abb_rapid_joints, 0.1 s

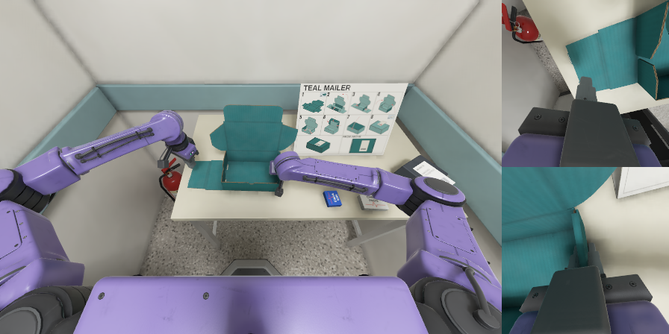R joints 69 43 92 115 -113 -93 107, 519 -118 24, 53 -2 -85, -4 -100 0, 14. L joints 89 56 85 105 -64 -97 49, 508 235 76, 7 -3 -100, -49 -87 -1, 0. Torso joints 705. Base. Head 0 55. Camera 118 1 611, 58 0 -82, 0 -100 0
T_ROB_R: MoveAbsJ [69.0,43.2,91.6,115.3,-112.9,-93.1,107.4], vmax, fine, tool0;
T_ROB_R: g_MoveTo 13.7;
T_ROB_L: MoveAbsJ [89.2,56.3,84.9,105.0,-64.1,-97.1,48.8], vmax, fine, tool0;
T_ROB_L: g_MoveTo 0.0;
Set_torso [705.1];
Set_base [0.0,0.0,0.0];
Set_head [0.0,55.0];

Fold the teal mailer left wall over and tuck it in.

T_ROB_R: MoveAbsJ [67.5,42.9,91.4,114.3,-115.7,-91.7,107.2], vmax, fine, tool0;
T_ROB_R: g_MoveTo 10.2;
T_ROB_L: MoveAbsJ [87.3,59.1,82.2,104.5,-70.1,-91.2,60.8], vmax, fine, tool0;
Set_torso [704.2];
